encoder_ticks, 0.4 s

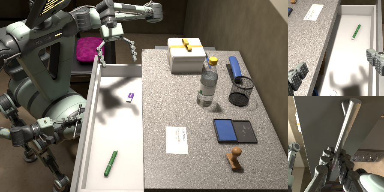R joints -14 37 2 124 -71 62 -153, 400 -92 748, 21 96 -15, -13 -13 -98, 11. L joints 94 53 -57 139 -102 90 60, 471 101 982, 67 -29 -68, -40 -92 0, 116. Torso joints 233. Camera 1228 -581 1704, -51 56 -66, 72 69 4
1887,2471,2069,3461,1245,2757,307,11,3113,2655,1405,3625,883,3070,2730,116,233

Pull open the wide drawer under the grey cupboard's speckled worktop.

1816,2487,2136,3479,1287,2786,278,44,3114,2654,1404,3625,883,3072,2731,116,233
